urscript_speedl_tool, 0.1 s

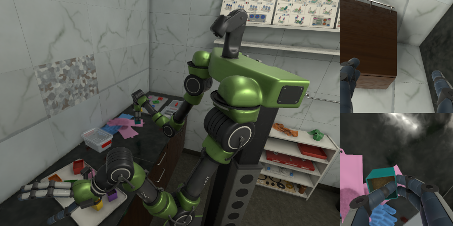R -215 731 1255, 0 100 -7, 25 -7 -96, 0, tips 0 -7 144, 12 6 146, -12 6 146. L -317 466 309, -93 14 -33, 10 98 14, 126, tips 0 75 145, 12 -74 147, -12 -74 147. Base. Camera 866, 3 46 89, 100 -6 0

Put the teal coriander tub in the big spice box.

speedl(in_tool([0.235, -0.175, -0.010, -0.02, -0.03, 0.34]), a=5) # right
rq_move(254) # right
set_thumb([0.000, 0.000, 0.000]) # right
set_index([0.000, 0.000, 0.000]) # right
set_middle([0.000, 0.000, 0.000]) # right
speedl(in_tool([0.000, 0.000, 0.000, 0.00, 0.00, 0.00]), a=5) # left
rq_move(0) # left
set_thumb([0.000, 0.000, 0.000]) # left
set_index([0.000, 0.000, 0.000]) # left
set_middle([0.000, 0.000, 0.000]) # left
set_base([0.000, 0.000, 0.00])
